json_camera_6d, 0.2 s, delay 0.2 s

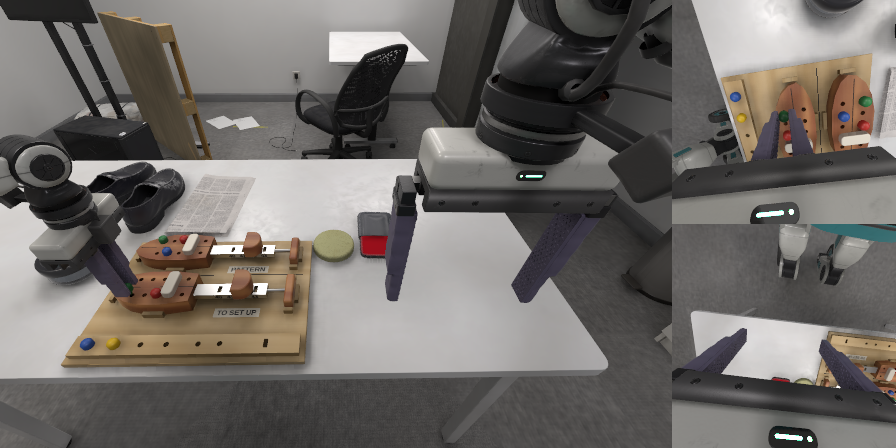R 130 66 317, 0 75 66, -100 -1 1, 128. L -395 114 558, 0 75 66, -1 -66 75, 17. Base. Camera 534, 0 -75 -66
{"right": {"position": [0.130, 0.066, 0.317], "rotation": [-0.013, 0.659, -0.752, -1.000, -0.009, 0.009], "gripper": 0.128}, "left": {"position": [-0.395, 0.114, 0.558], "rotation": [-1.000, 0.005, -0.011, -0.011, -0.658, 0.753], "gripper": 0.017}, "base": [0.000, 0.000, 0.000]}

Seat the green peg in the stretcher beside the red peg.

{"right": {"position": [0.130, 0.066, 0.317], "rotation": [-0.013, 0.658, -0.753, -1.000, -0.009, 0.009], "gripper": 0.128}, "left": {"position": [-0.395, 0.118, 0.562], "rotation": [-1.000, 0.006, -0.011, -0.012, -0.658, 0.753], "gripper": 0.000}, "base": [0.000, 0.000, 0.000]}
